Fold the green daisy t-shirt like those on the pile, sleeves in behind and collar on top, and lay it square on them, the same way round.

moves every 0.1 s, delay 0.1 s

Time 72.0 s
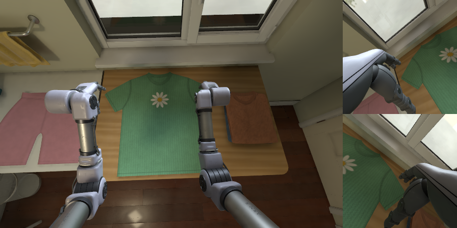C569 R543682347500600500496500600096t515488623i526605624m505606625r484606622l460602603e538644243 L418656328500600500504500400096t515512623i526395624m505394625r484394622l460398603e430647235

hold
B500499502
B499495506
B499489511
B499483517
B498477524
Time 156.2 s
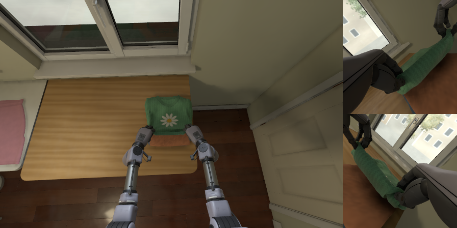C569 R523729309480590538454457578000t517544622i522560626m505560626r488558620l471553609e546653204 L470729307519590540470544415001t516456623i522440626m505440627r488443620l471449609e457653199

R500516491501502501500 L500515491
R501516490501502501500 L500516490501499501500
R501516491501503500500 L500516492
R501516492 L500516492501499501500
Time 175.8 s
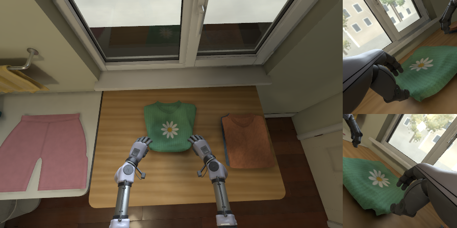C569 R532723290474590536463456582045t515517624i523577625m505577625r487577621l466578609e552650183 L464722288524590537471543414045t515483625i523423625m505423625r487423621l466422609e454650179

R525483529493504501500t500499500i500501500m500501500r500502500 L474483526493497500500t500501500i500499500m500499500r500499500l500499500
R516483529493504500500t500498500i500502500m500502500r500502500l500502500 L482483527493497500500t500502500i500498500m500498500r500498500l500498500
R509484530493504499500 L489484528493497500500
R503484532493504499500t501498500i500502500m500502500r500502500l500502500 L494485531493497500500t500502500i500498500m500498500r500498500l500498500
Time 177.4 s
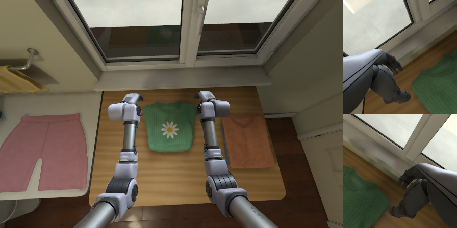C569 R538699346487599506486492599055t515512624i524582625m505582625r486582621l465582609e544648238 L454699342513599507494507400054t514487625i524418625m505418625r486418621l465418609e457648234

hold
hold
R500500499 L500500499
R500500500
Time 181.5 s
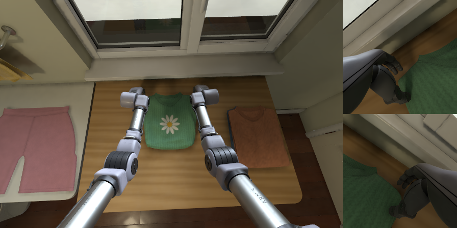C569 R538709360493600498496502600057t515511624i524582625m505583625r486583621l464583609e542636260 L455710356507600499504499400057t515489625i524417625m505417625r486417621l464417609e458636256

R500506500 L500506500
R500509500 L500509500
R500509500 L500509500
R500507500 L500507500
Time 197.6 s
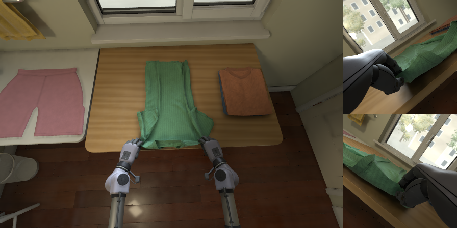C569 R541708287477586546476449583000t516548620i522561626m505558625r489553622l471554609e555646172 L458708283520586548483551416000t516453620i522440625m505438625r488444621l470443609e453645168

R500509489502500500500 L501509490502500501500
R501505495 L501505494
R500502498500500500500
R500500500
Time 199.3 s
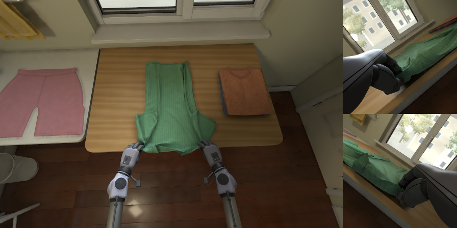C569 R541711283477585548476448582000t516548620i522561626m505558625r489553622l471554609e557644170 L458711280519585549483552417000t516453620i522440625m505438625r488444621l470443609e451644165

R500500495t500499500i499493497m500499498r499506500l499506500 L500500495t500503501i500504499m500502499r499494500l499494500
R500500493t499489504i500497499m500500499l499505500 L500500493t499513503i500500501m500501500
R501500491t499483504i500501499m500504500r499508500l499505500 L500500491t499518504i500495501m500497500r499492500l499493500
R502499488t499485504i500500499m500502501r500503500l499503500 L500499488i500497501m500499501r500498500l500498500
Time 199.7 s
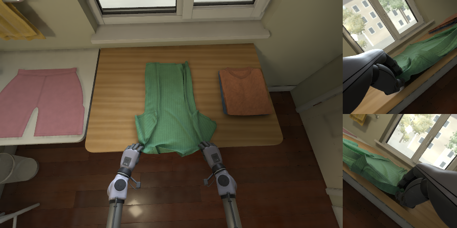C569 R541711282477585548476448582000t516545621i522560625m505558624r488557622l470558609e558644168 L458711278519585549483552417002t516457622i522441625m505439625r488440621l469439609e451643164

R503498486t499489501i500504500m500505501r500505500l499506500 L499498485t499509501i500495500m500496500r500497500l499496500
R503496484t500498500i500501500m500501500r500501500l499503500 L499496484t500501500i500499500m500499500r500499500l500499500
R504493484t500498500i500505501m500504500r500504500l499505500 L497493483t500503500i500496500m500496500r500496500l499496500
R506489484t500501500i500502501m500501500r500501500l500501500 L495489484t500501500i500499500m500499500r500498500l500499500
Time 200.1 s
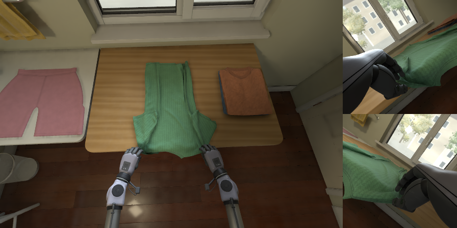C569 R542710277477585548476448582017t515530625i522561625m505562625r488562622l469563609e560641164 L458710273519585549483552417020t515471624i522436626m505436625r488436621l468435609e449641159

R508483487t500497500i500505500m500504500r500505500l499504500 L493483486t500504500i500496500m500496500r500496500l499496500
R510476490t500494500i501506500m500507500r499507500l499506500 L491477490t500507500i501493500m500493500r499493500l499494500
R511471495t500490500i501509500m500510500r499510500l498509500 L489471494t500510500i501490500m500490500r499490500l498490500
R511469499t500489500i501511500m500511500r499511500l498511500 L489469498t500511500i501489500m500489500r499489500l498490500
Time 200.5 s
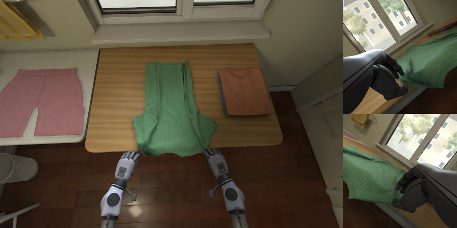C569 R545703270477585548476448582024t515528625i522567625m505566625r487567622l468567609e563636157 L455703266519585549483552416028t515475624i522432626m505431625r487431621l467431609e447636152

R507479501t500488500i501511500m500511500r499511500l498511500 L493479500t500510500i501490500m500490500r499490500l498492500
R503491501t500491500i501509500m500508500r499508500 Ll499494500
Rm500505500l499505500 L500499501
hold
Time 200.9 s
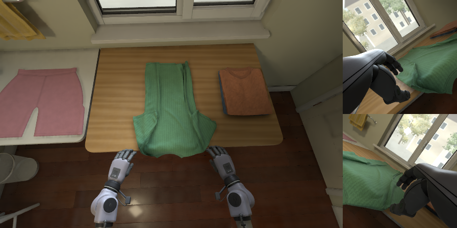C569 R548694270477585547476448582051t515514625i523580626m505580625r486580622l465580610e565633154 L452695266519585549483552416052t515487624i524419626m505419625r486419621l465420609e446633149

Rl500501500
L500500500
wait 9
B501493500
B501480500
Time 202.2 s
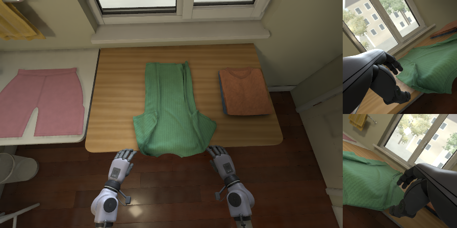C569 R548694270477585548476448582055t515512625i524582626m505582625r486582622l465582610e565633154 L452695266519585549483552417054t515488624i524418626m505418625r486418621l465418609e446633149

B502465500
B502452501
B503443501
B503439501
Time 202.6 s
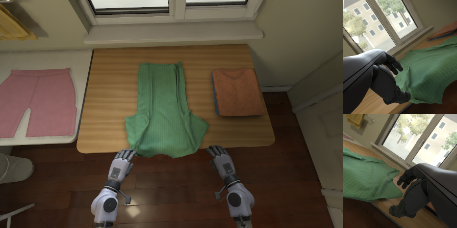C569 R548695270477585548476448582055t515512625i524582626m505582625r486582622l465582610e562633153 L451694266519585549483552417054t515488624i524418626m505418625r486418621l465418609e443633149

B503440500
B502445500
B502453500
B502467501
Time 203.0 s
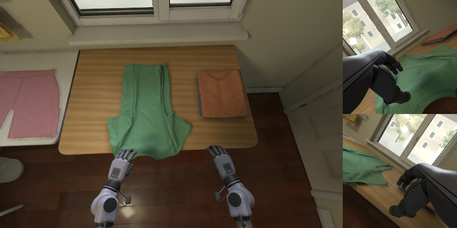C569 R549694270477585548476448582055t515512625i524582626m505582625r486582622l465582610e562633154 L452695266519585549483552417055t515488624i524418626m505418625r486418621l465418609e443633149

B501482501
hold
hold
hold
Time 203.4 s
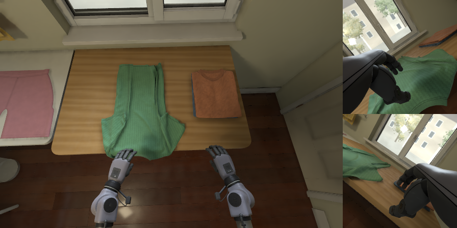C569 R548694270477585548476448582055t515512625i524582626m505582625r486582622l465582610e565633154 L452695266518585549483552416055t515488624i524418626m505418625r486418621l465418609e446633149

hold
hold
hold
L493497505499503501500i500501500m500501500r500501500
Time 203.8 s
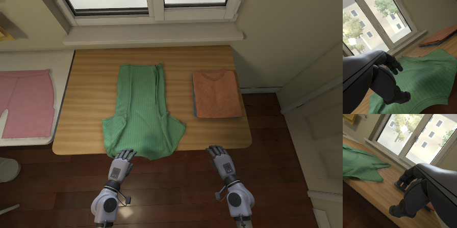C569 R548694270477585548476448582055t515512625i524582626m505582625r486582622l465582610e565633154 L452695266519585549483552417055t515488624i524418626m505418625r486418621l465418609e446633149

L486493511498506502500t500498500i500502500m500502500r500502500l500502500
L477490519496509503500t500495500m500501500
L473489523495511503500t500490499i500504499m500502499r500503500l501502500
L471490525495512504500t500499500i500501500m500501500
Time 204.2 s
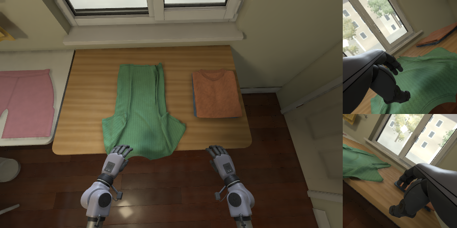C569 R548694270477585548476448582055t515512625i524582626m505582625r486582622l465582610e565633154 L445692271521587544473548417050t515485624i523420626m505419625r486419621l465420609e435636152

L471491525495513504500t500495500i500504500m500503500r500502500l500502500
L472493525495514504500t500503500i500501500
L474494524495514505500t500501500m500501500r500501500
L475496524495514505500t500502500i500501500m500501500r500502500l500501500
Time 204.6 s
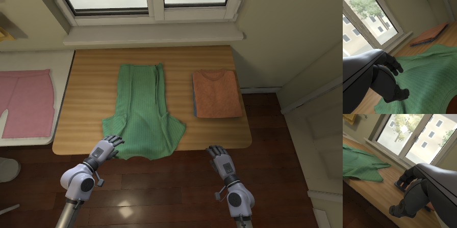C569 R548694270477585548476448582055t515512625i524582626m505582625r486582622l465582610e565633154 L433688281523591533455540421044t515482624i523423625m505422625r486422621l465421609e409635166

L476496524496514505500t500500501m500501500l500502500
L477497524496514505500t500497500
L478498523496514505500t501492499i500504500m500502500
L480499522496514505500t500500499i500501500m500501500
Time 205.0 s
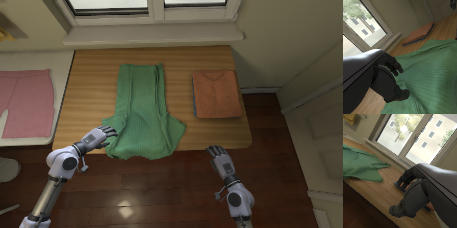C569 R548694270477585548476448582055t515512625i524582626m505582625r486582622l465582610e565633154 L423687290522595522436531429043t515482625i523424625m505423625r487423622l466423609e393632183

L481499522497514505500t500502500i500499500
L482500522497514505500i500498500
L483502522497514506500
L485506521497515506500
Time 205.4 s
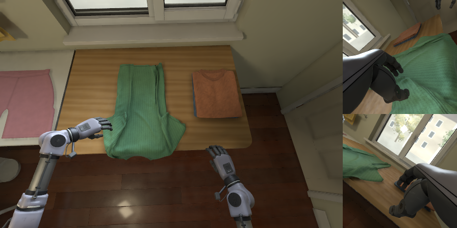C569 R548694270477585548476448582055t515512625i524582626m505582625r486582622l465582610e565633154 L415687299519597514421523443042t515482624i523424625m505424625r487423622l466423609e391634199

L486510521497515506500
L486513521497516506500
L486516520498516506500
L487519519498516507500
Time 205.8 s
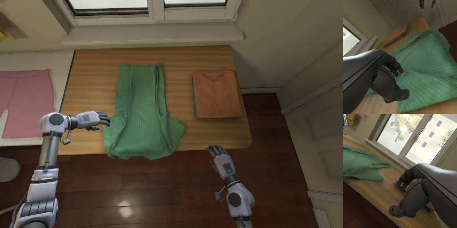C569 R548694270477585548476448582055t515512625i524582626m505582625r486582622l465582610e565633154 L409692308513599506409514462043t515482624i523424625m505424625r487423622l466423609e397638219

L488522519498515507500
L490525520498516507500
L491525519498516507500
L493521515499513506500
